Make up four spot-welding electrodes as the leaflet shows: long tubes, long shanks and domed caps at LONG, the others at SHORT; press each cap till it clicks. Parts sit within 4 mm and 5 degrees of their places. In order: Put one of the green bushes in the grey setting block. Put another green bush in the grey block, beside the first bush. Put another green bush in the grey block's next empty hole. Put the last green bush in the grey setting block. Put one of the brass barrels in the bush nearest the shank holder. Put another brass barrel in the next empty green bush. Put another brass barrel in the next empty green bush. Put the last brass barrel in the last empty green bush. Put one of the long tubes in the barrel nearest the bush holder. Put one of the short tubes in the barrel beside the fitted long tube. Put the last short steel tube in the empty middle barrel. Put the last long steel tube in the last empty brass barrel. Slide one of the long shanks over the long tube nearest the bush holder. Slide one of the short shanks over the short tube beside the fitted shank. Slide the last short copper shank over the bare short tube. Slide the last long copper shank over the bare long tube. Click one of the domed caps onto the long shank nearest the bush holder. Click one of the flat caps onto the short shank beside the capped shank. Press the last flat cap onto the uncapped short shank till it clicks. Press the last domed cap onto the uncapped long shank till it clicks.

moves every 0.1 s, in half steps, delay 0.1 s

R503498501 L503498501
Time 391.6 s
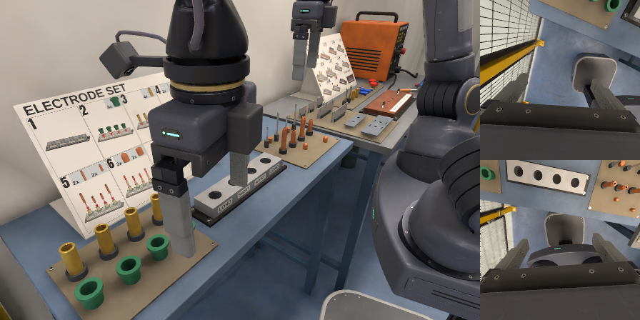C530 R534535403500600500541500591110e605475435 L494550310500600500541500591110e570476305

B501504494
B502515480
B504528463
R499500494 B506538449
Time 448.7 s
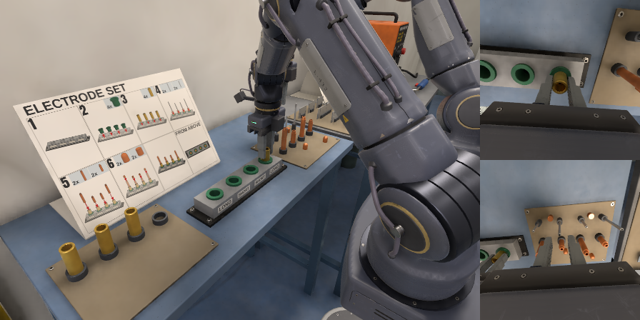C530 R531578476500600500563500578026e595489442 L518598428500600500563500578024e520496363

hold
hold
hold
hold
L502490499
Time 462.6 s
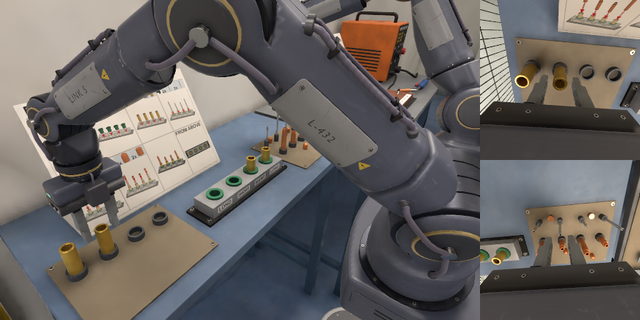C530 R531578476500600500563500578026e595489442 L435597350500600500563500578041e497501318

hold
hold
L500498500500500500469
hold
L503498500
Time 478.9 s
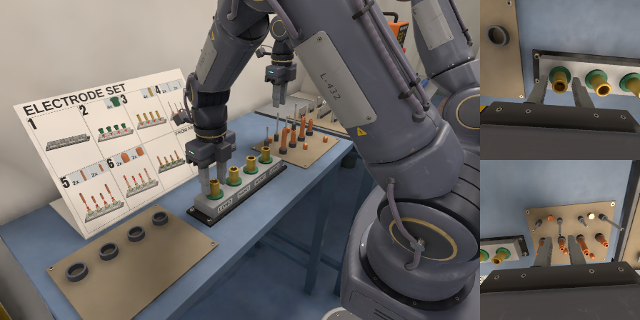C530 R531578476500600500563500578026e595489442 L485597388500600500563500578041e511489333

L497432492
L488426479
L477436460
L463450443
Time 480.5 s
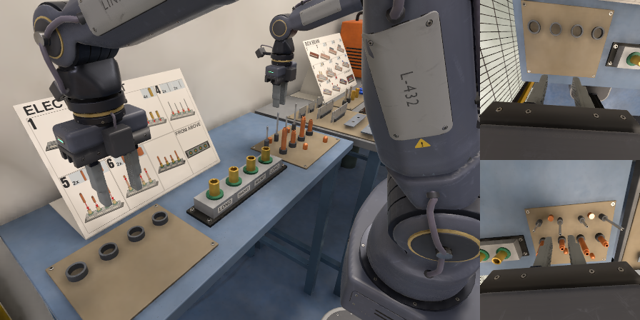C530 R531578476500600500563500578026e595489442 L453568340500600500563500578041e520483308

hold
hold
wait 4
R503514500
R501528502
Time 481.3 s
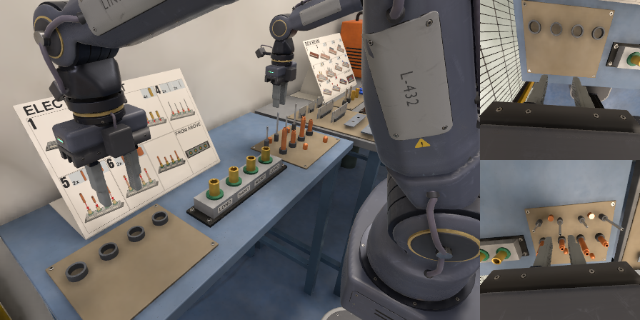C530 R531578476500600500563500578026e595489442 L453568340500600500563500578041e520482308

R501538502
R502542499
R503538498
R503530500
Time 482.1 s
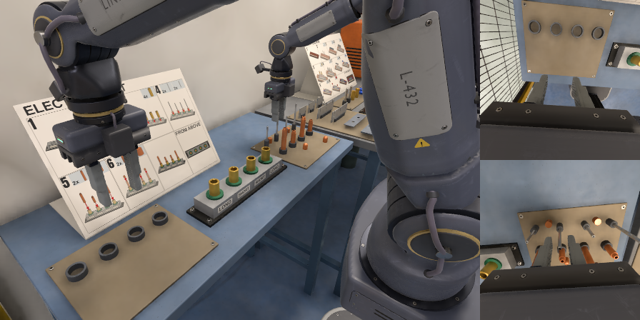C530 R531591476500600500563500578026e591493444 L453568340500600500563500578041e520482308

hold
hold
hold
hold
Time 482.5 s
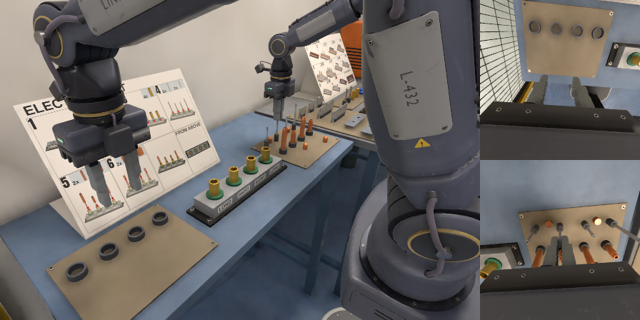C530 R531591476501600500563500578005e591493444 L453568340500600500563500578041e520482308

hold
R503496500
R503480500
R502460499
R500436497
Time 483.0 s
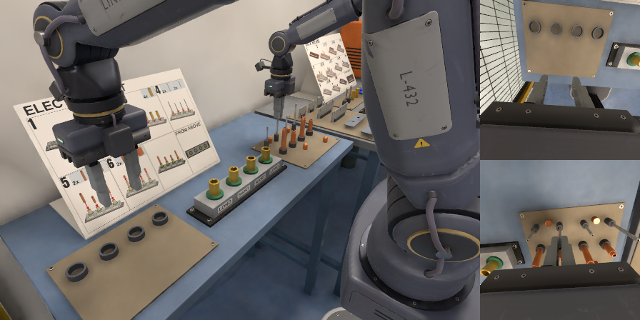C530 R531586476500600500563500578005e593491443 L453568341500600500563500578041e520482308

R498422491
R489422473
R480434455
R469448438
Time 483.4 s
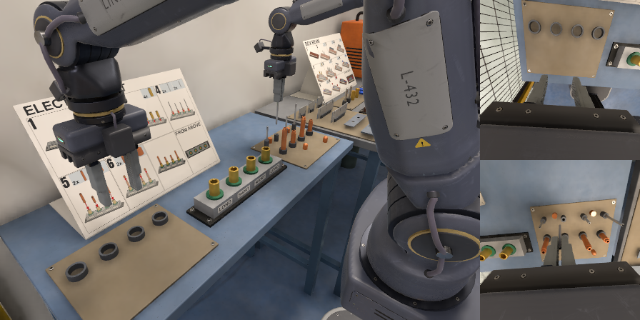C530 R528570471500600500563500578005e596487439 L453568340500600500563500578041e520482308

R464464427
R457474415
R454484409
R453490407
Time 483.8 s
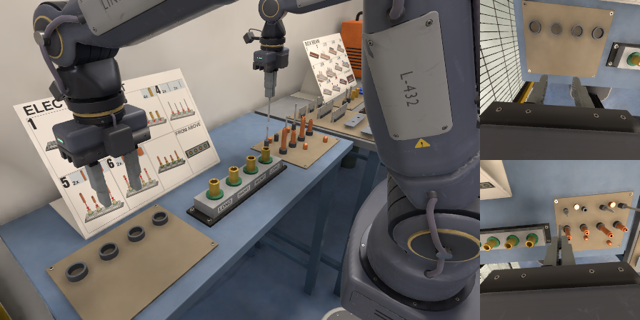C530 R520565455501600500563500578005e593485434 L453568340500600500563500578041e520483308

R454492404
R455492406
R453490407
R452490406
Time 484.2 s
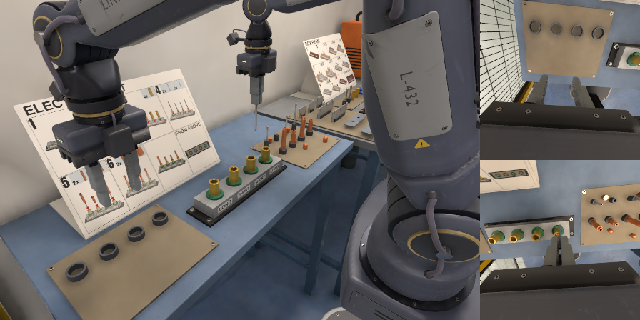C530 R508563432501600500563499578005e584486424 L453568340500600500563500578041e520482308

R453492407
R453492407500500503500
R455492406
R456496408
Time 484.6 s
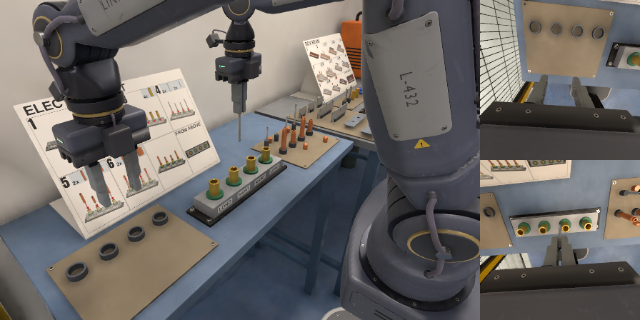C530 R497561411500600500563500578005e574489414 L453568340500600500563500578041e520482308

R453500407
R454512412
R460524419
R475532446
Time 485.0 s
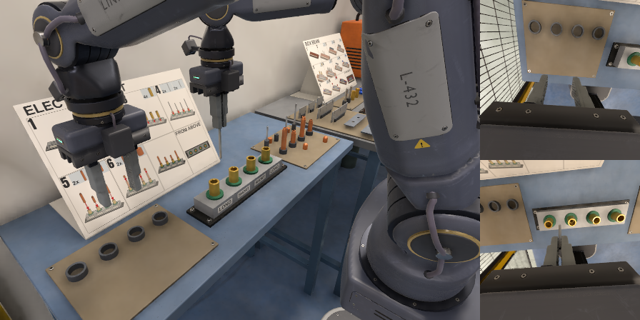C530 R486564391500600500563500578005e564497403 L453568340500600500563500578041e520482308

R489534473 L504498502
R498520491
hold
R503498500
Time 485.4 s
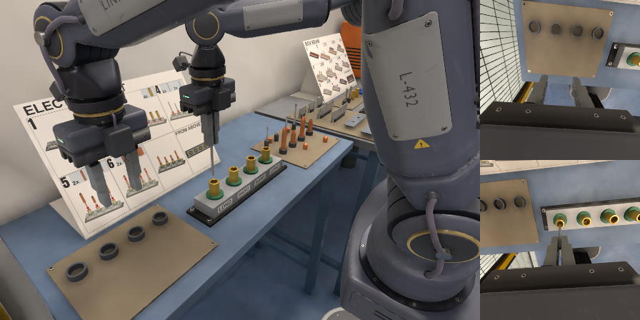C530 R484569387500600500563500578005e561500401 L453568341500600500563500578041e520482308

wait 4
R504498502
hold
hold
hold
R504512499
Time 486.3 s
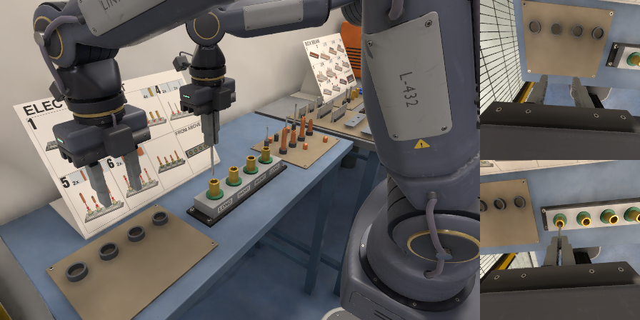C530 R484569388500600500563500578005e562500401 L453568341500600500563500578041e520482308

R506526498
R504534499
R503534500
R503528500
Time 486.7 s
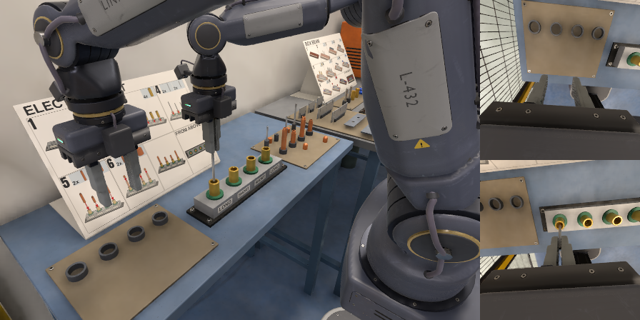C530 R485574387500600500563500578005e561500401 L453568341500600500563500578041e520482308

R503522500
R504520502
R504522502
R503520500
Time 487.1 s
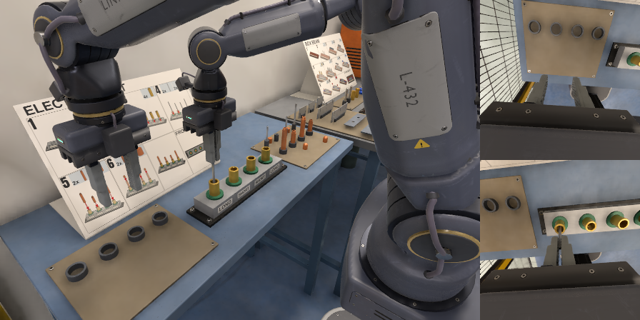C530 R485580387500600500563500578005e560502402 L453568340500600500563500578041e520482308

R503518500
R503510500
hold
hold
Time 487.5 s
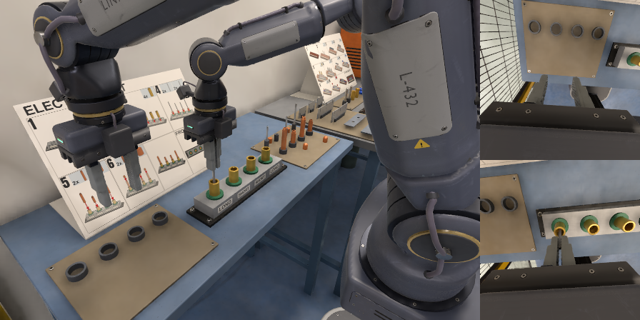C530 R485584387500600500563500578005e559503402 L453568341500600500563500578041e520482308

R503500500500500500522
hold
hold
hold
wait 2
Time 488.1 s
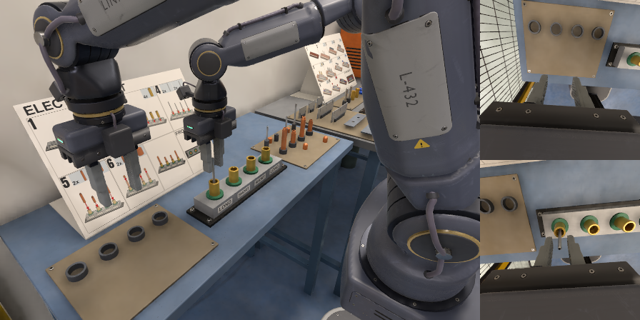C530 R485584387500600500563500578027e559503402 L453568341500600500563500578041e520482308

R503488500
R503472500
R504450502
R505430506
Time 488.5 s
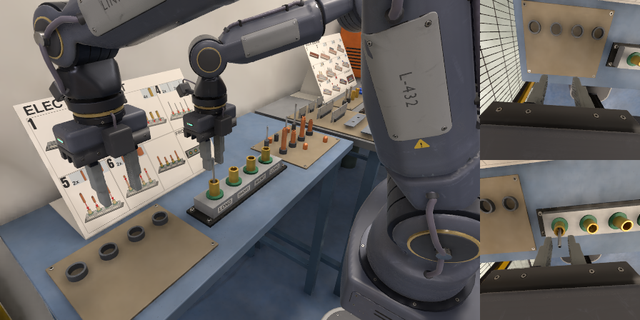C530 R485581387500600500563500578027e560502402 L453568341500600500563500578041e520482308

R513430520
R524448544
R536470569
R541488582
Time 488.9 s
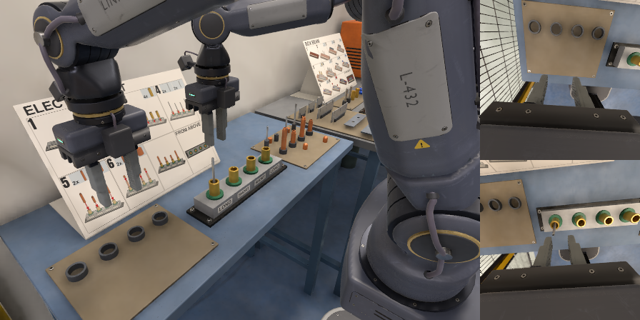C530 R487568392500600500563500578027e564497404 L453568340500600500563500578041e520482308

R543500585
R546508588
R546512591
R544514590
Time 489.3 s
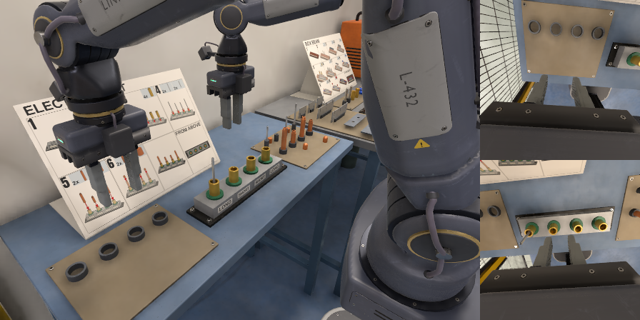C530 R496568411500600500563500578027e573491415 L453568341500600500563500578041e520482308

R546516588
R547516590
R546516591
R546516591
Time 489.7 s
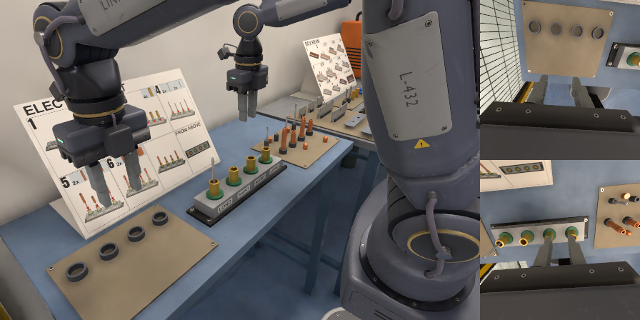C530 R506571431500600500563500578027e580488424 L453568341500600500563500578041e520483308

R547518590
R546520588
R545530587
R539538579
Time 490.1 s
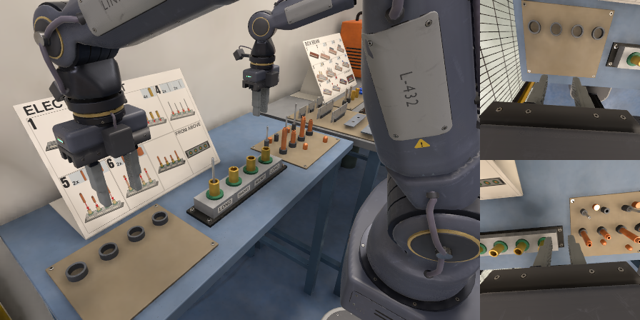C530 R516577453500600500563500578027e587489434 L453568341500600500563500578041e520483308

R531542559
R520540535
R508526514
R505512504
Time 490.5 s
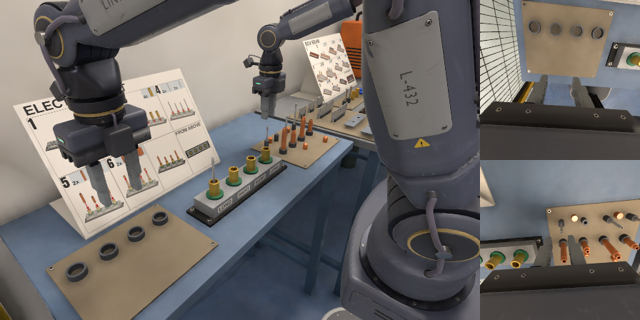C530 R522585465500600500563500578027e587492439 L453568341500600500563500578041e520482308

hold
hold
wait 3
R502498499
hold
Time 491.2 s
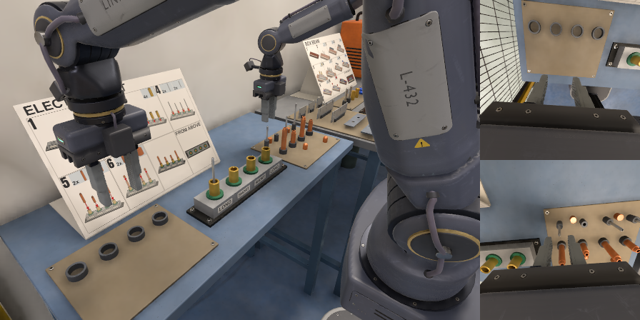C530 R522586465500600500563500578027e587492439 L453568341500600500563500578041e520482308

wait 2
R502512499
R500526500
R500536500
R502540499
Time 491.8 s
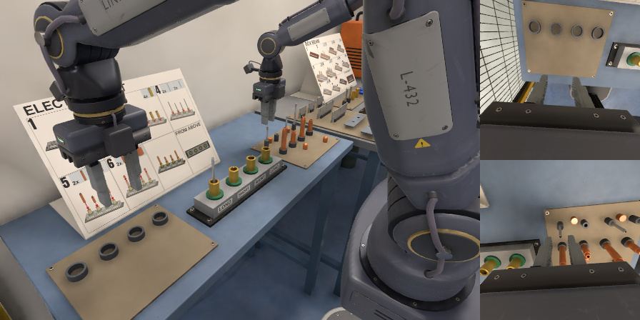C530 R521589465500600500563500578027e586493440 L453568341500600500563500578041e520482308

R503536500
R503528500
R503516500
hold
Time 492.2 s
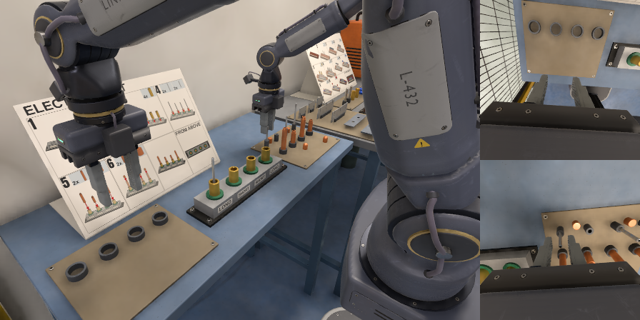C530 R521597465500600500563500578027e583496441 L453568341500600500563500578041e520482308

hold
R502498499500500500474
hold
hold
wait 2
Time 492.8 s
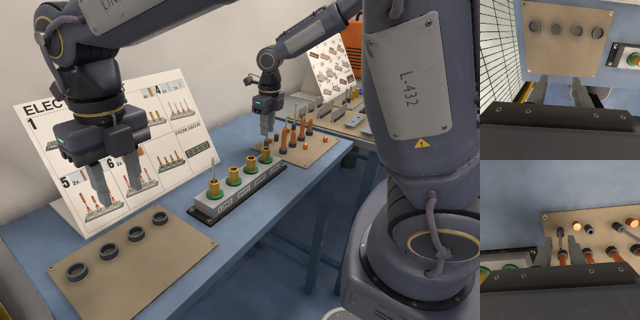C530 R521598465500600500563500578018e583496441 L453568341500600500563500578041e520482308

hold
hold
hold
R503494500
R503480500
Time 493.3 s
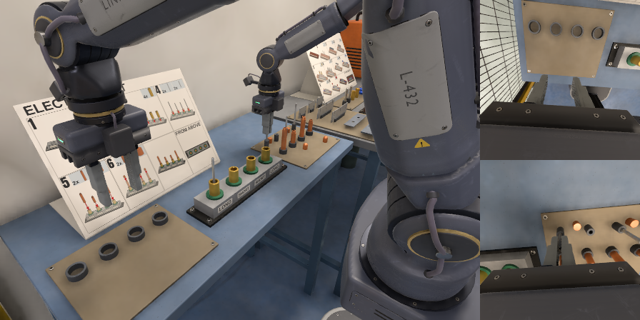C530 R521598465500600500563500578005e583496441 L453568341500600500563500578041e520482308

R502460499
R499436493
R496424485
R489430466
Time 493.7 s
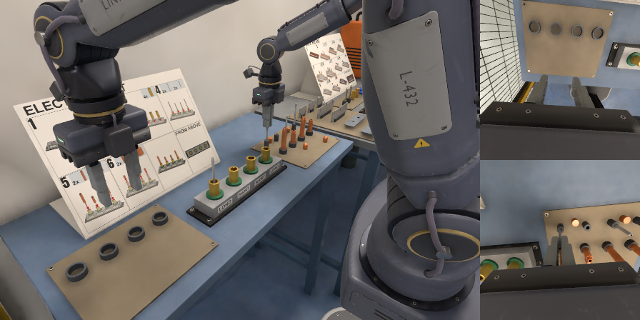C530 R521587464500600500563500578005e587491438 L453568341500600500563500578041e520482308

R480444445
R471458424
R467468412
R465476406
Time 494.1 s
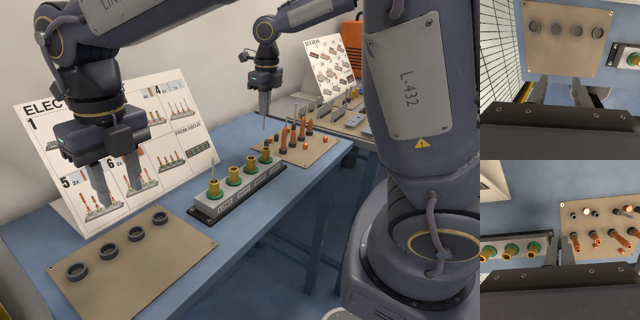C530 R517577453500600500563500578005e587488433 L453568341500600500563500578041e520482308

R465482406
R464484404
R462486403
R462490403
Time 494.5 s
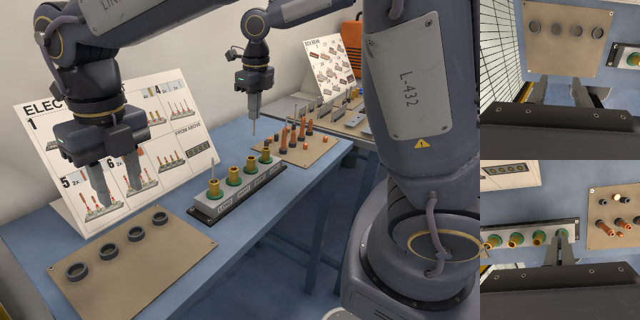C530 R507572429500600500563500578005e580488422 L453568341500600500563500578041e520482308

R462492403
R464500404
R467510412
R478522439e470520478
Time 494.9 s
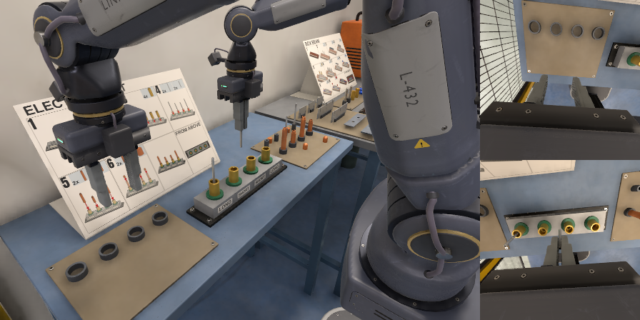C530 R499571410500600500563500578005e574490414 L453568340500600500563500578041e520482308

R490526467
R499518488
hold
hold
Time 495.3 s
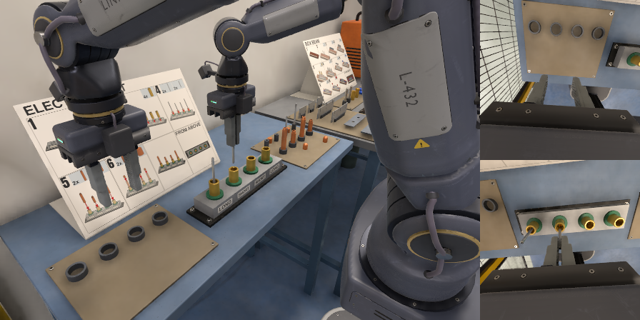C530 R496576401500600500563500578005e570493411 L453568341500600500563500578041e520482308

hold
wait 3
R502498503
hold
R503498500
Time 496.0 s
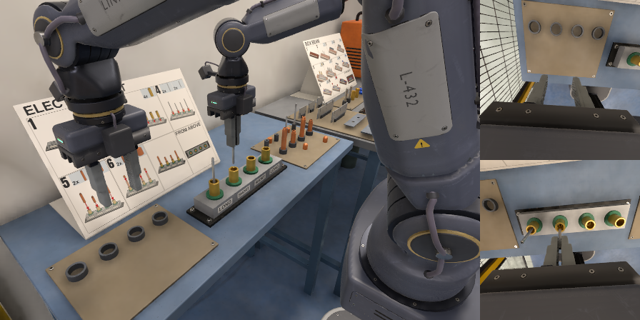C530 R496576401500600500563500578005e570493411 L453568340500600500563500578041e520482308

hold
hold
R504512499
R504526499
R503532500
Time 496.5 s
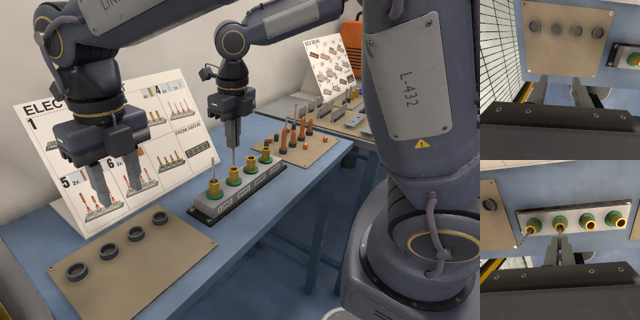C530 R496579401500600500563500578005e569493411 L453568341500600500563500578041e520482308

R503532500
R503528500
R503520500
R503518500
